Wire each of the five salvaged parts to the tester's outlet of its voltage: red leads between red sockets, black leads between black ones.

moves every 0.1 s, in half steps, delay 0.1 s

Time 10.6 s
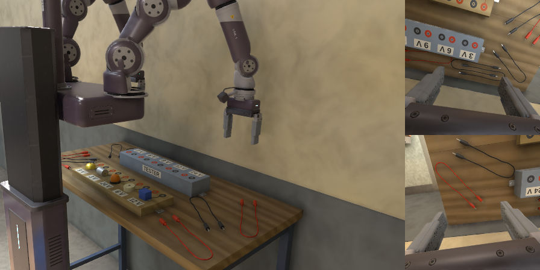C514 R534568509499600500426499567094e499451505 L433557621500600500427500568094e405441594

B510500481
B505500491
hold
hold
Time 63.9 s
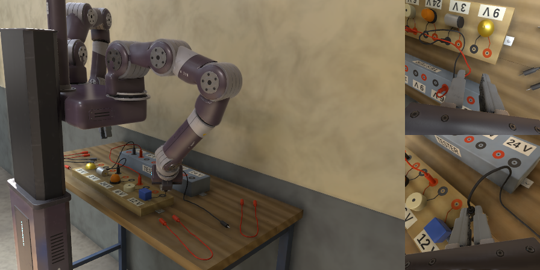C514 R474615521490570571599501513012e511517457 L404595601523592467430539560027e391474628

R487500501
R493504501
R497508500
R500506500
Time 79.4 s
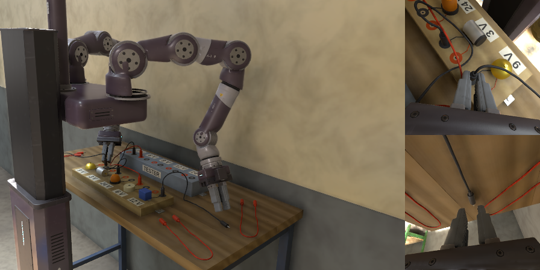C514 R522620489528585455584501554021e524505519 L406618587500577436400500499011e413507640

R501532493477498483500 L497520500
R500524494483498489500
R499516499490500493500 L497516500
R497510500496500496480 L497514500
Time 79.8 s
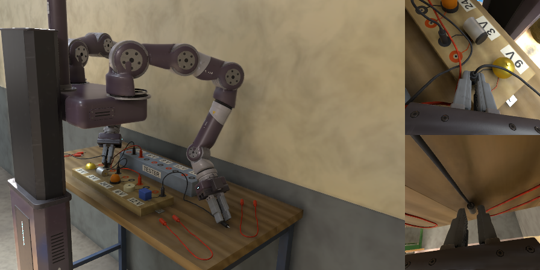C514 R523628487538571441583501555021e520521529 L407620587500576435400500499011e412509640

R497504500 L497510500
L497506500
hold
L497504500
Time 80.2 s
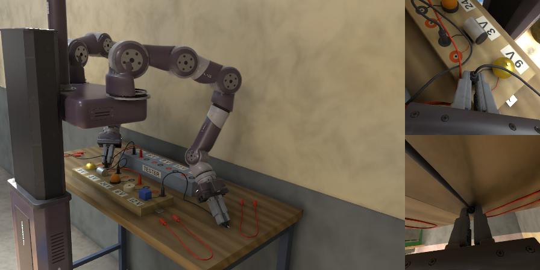C514 R523628487539570440583500555012e520522530 L407620587500576435400500499011e412509640

hold
hold
hold
R499502499501500501500
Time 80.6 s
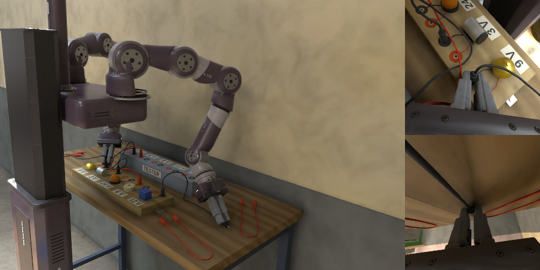C514 R523628487539570440583500555012e520522530 L407620587500576435400500499011e412509640

R499496499 L497504500504500501510
R499486499 L497502500
R497470500507498501500 L497498497501500501500
R494456503518496501500
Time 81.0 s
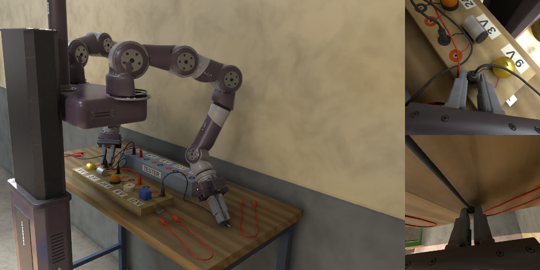C514 R523626487539571441583500556012e520521529 L406620587500577436400499499021e413509640

R490444513528496500500 L499492504
R486436523533496501500 L499480510
R480430534533494504500 L499464521500500500505
R472424545534494506500 L499446530
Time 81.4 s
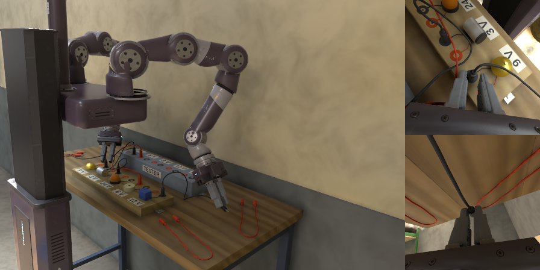C514 R521614491540582459581489557012e523505523 L406617589500577437400499499025e412506640

R467420558535496507500 L497446525500502497500
R463418565535496510500e459384499 L493460513500502494500e493472501
R463420568534496511500e441382497 L489468506501506487500
R462422569533496513500e428384493 L480464506503512477500e480482503
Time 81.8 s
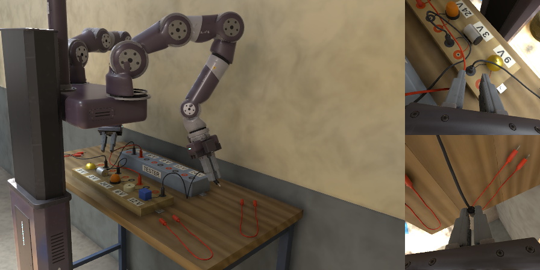C514 R513594506535592484580479556012e514476521 L405606594502578437400504501026e408494641

R460422571534496514500e417388487 L472464508506516469500
R460426571532494516500e451436487 L463470514509516466500e421466503
R460434571534494517500 L458480517510518467500
R465440572532494518500 L455488517510520470500
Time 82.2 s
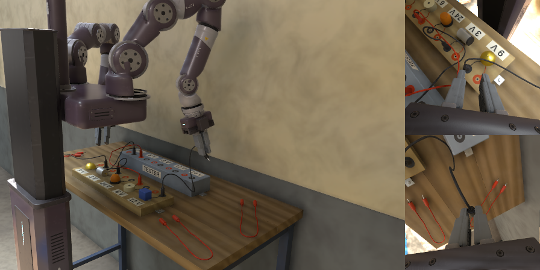C514 R505580519527596505581475553012e504459520 L399600596512579440404524513026e396487643

R463448571530494521500 L452496517510520470500
R462454572530494521500 L449498520513518470500
R463468568528494523500 L449498520516520470500
R465482564527492524500e476496496 L449496520517520472500e453496496
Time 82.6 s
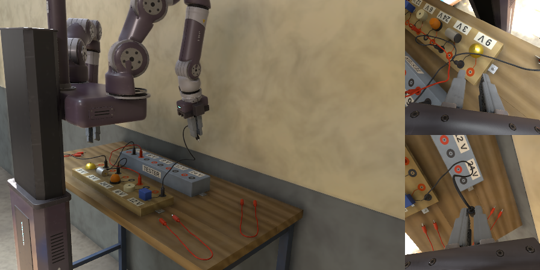C514 R496569536510596528583476551012e490445519 L387599601524581446417545531026e372484642

R469500559527492524500e506516503 L450496518517520475500e422490484
R473518549525492525500e547538513 L449496517520520475500e421490477
R477534542524492527500e575556516 L449496517521520476500e428490476
R483548534523490528500e582574511 L450496518523520477500e435492474
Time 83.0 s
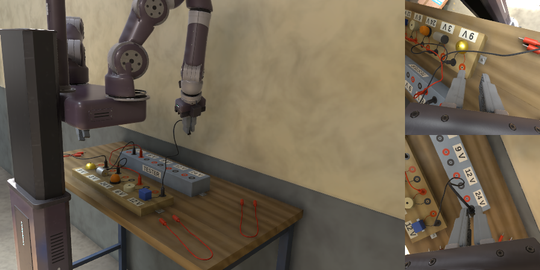C514 R490571546493590542584482552012e492449520 L378598605531582452430554547026e359482639

R489554525521490527500e581586504 L450496518521522479500e441492472
R493558516518490527500e579592497 L448496518523522480500e445492470
R494558508517488528500e572594490 L449496517524522482500e449494469
R497556503517488528500e561592487 L449496517525522483500e452494469
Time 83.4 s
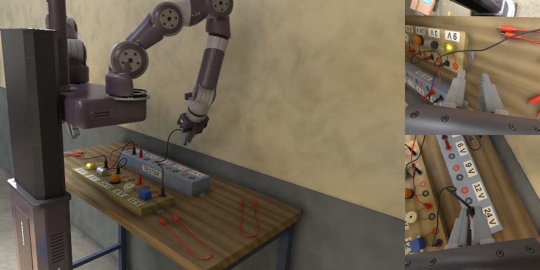C514 R488585552468578554582494558012e513471521 L365598610539584462451554569026e343480631

R499548499511490523500e544578487 L448496515525522483500e453494467
R499536496504494513500e524554496 L448498515527522484500e459496467
R499520499501496504500e511530500 L446502517527524487500
R499508499 L446510517527524487500
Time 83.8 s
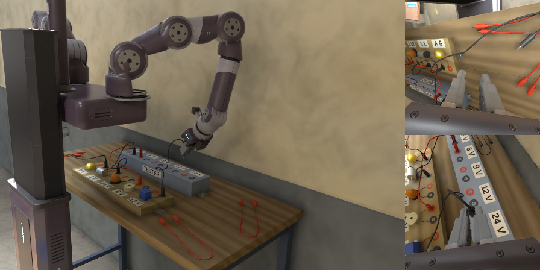C514 R487593552456571556579500562012e519483520 L354597614543586472470543585026e333479624

R499500499500500500500 L448520515528524489500
L452530514528524492500
L458538511528524494500
L463544508528524494500
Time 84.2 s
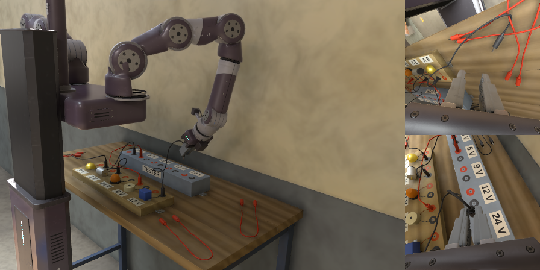C514 R487593552456571556579500562012e519484520 L344602617546587481487528595026e327483620

R501500499 L470546507530524496500
L476546504530524499500
L482540501525520500500
L489532500518516501500
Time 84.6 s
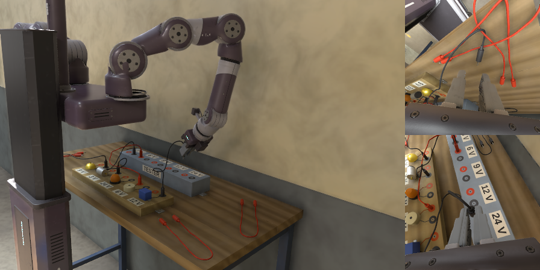C514 R487593552456571556579500562012e519484520 L338613618546588491505507600026e320492617

L496520499511510503500
hold
hold
hold
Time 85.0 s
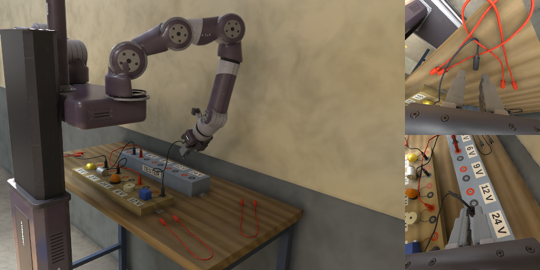C514 R487593552456571556579500562012e519484520 L337616619545589495511500599026e319497615

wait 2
R503498497 L501498499501500499500
hold
R501500499
hold
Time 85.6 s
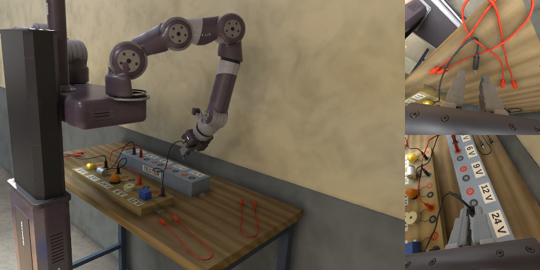C514 R488593552456571556579500562012e519484520 L337616619545589495511500599026e318496615

hold
hold
R486498517
R472500537
R465506544
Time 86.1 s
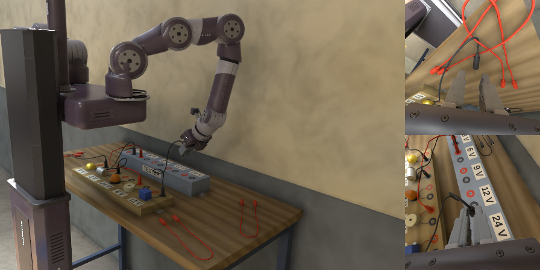C514 R485593554456571556579500562012e519484522 L337616618545589495511500599026e318496615

R469514540
R480534525501500501500
R493554510
R500558500
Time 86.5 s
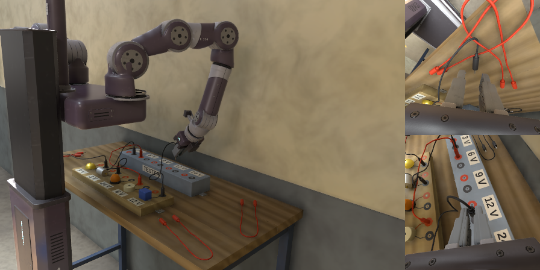C514 R479601562455570555578501562012e517492533 L337616619545589495511500599026e318496615

R503548497
R501532499
R500518497
R500508497
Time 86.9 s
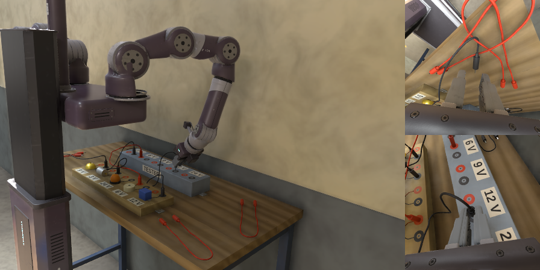C514 R480608562456570556578500562012e518500534 L337616619545589495511500599026e318496615

hold
hold
R501508499
R501516499
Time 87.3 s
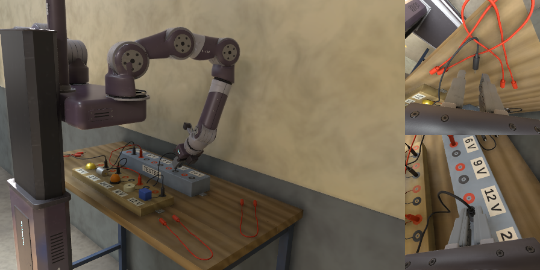C514 R480609562456570556578500562012e518501534 L337616619545589495511500599026e318496615

R501520499
R501522499
R501520499
R501514499
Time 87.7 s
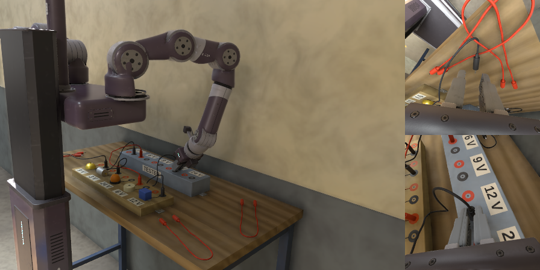C514 R480612562455569557578500562012e518504533 L337616618545589495511500599026e318496615

hold
hold
R501510499
R501506499
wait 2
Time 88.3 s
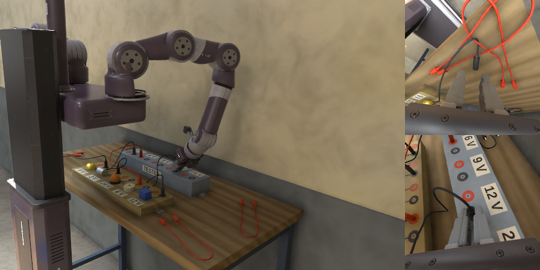C514 R480612562455569557579500562012e518504533 L337616619545589495511500599026e318497615

R501502499497500497510 L501494499500494500507
R501500499 L501490499500486500500
L501486499500476500500
R501498496 L500488500500470500500
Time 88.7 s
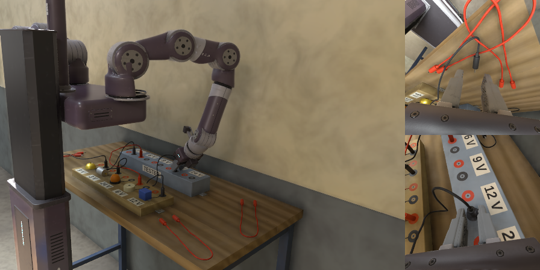C514 R480612562456570556579500562022e518504534 L337616619546589497506500600033e318496614

R504488490 L501492499500468500500
R511474483500500500506 L501496499500468500500
R518456476 L501498499500468500500
R520446472500498500500 L503502497500466500500
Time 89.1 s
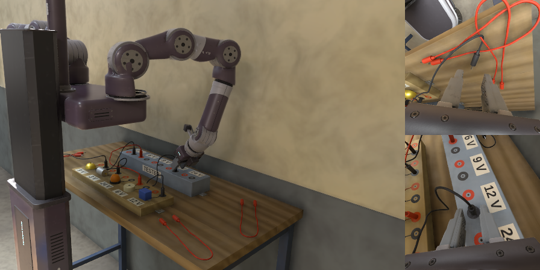C514 R481608560456570556579500562028e519498530 L337614619545589509480500598033e316494609

R514452480501496499500 L501504499500466500500
R506464489503492497500 L500506500500470500500
R503464492506484492500 L500506500500476500500
R504460487511474486500 L500504500500484500500
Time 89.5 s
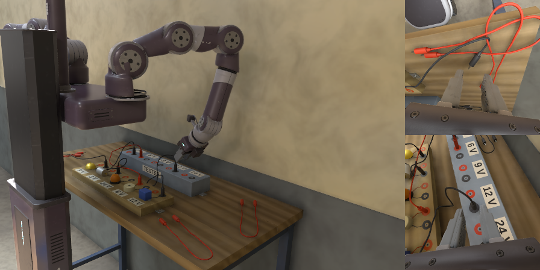C514 R484599556456571555577498564028e519490526 L337615619542589518459501591033e315495606

R506462480514470483500 L500502500500492500500
R506468475513468482500
R506480472511468483500
R504490470511470483500
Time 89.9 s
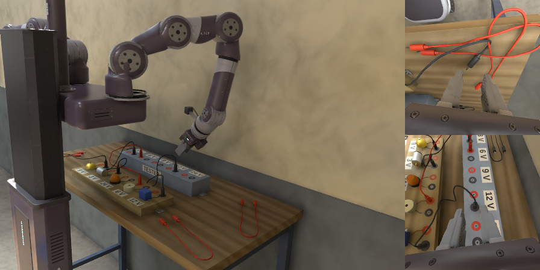C514 R485591552453572552558481579028e518480521 L337616619540589521452501588033e315495605

R504496470511470483500
R506498469511470483500
R506498469513470482500
R503498469513468482500
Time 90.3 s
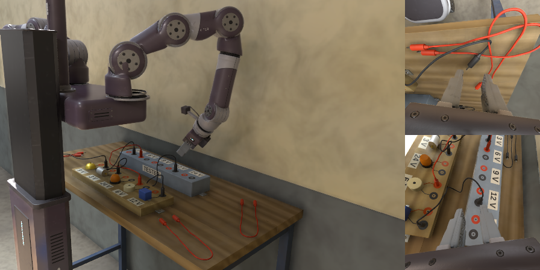C514 R486590545452573548536467587028e518479516 L337616619540589521452501588033e315495605

R503498469511468483500
R504498470511470483500
R504498470513470482500
R503498469513470482500
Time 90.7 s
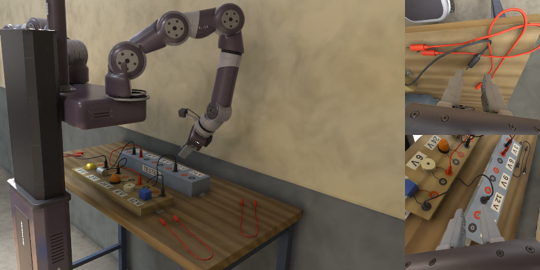C514 R487590539451575544513456589028e518477513 L337616619540589521452501588033e315495605

R503498469511470483500
R503498469511470483500
R503498469510470482500
R501498470510470482500
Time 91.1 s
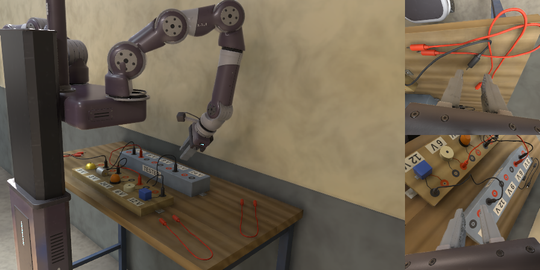C514 R488589532452578540484447583028e517475507 L337616619540589521452501588033e315495605

R501498470513468482500
R501496467513468482500
R501496467511470483500
R500498469511470483500
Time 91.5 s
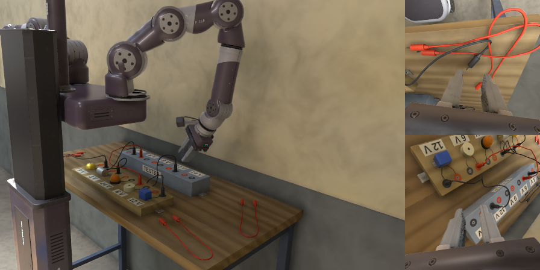C514 R488589526454581537461444573028e516473504 L337616619540589521452501588033e315495605

R500498469511470483500
R500496469511470483500
R500496469513470482500
R500498469511470480500
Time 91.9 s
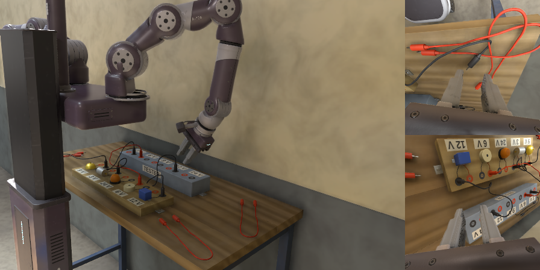C514 R488588519457583535436445553028e514471497 L337616619540589521452501588033e315495605

R501498467510470482500
R499498467511470483500
R499498467511468483500
R501498467511470483500
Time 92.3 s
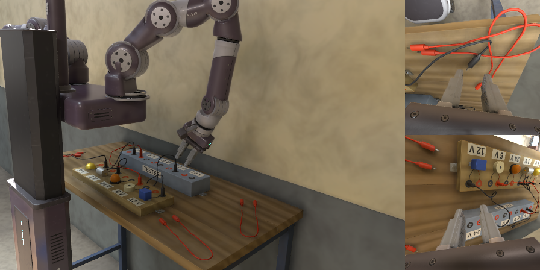C514 R488588513461586534421450535028e512469492 L337616619540589521452501588033e315495605

R500500466511470483500
R500504466511470480500
R499512467513470482500
R499522467511470483500
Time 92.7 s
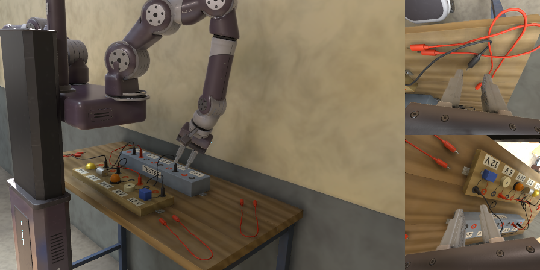C514 R488588505465588534409460511028e509468485 L337616619540589521452501588033e315495605

R499534467511470483500
R500542466510468482500
R500548466511468480500
R500552469511470480500
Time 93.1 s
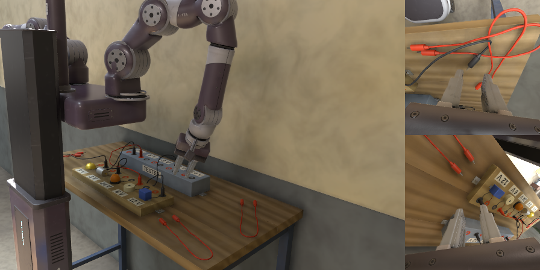C514 R487595498469589534405472486028e509475476 L337616619540589521452501588033e315495605

R497558472510470482500
R499558476511470483500
R499554482513470482500
R499548484510472482500
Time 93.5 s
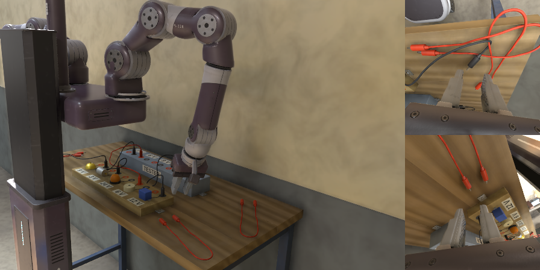C514 R487609492473589537409490459028e507490466 L337616619540589521452501588033e315495605

R497538489507478484500
R499526493504484490500
R500514497
R503504500500498497500
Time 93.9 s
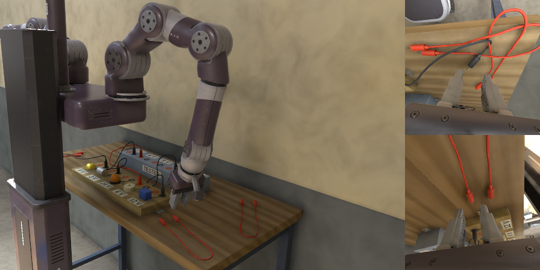C514 R486616490476589538416500447028e505495464 L337616619540589521452501588033e315495605

R503500500e490498504 Le499500501
R500498500500500500500e492498506 Le497500503
hold
hold
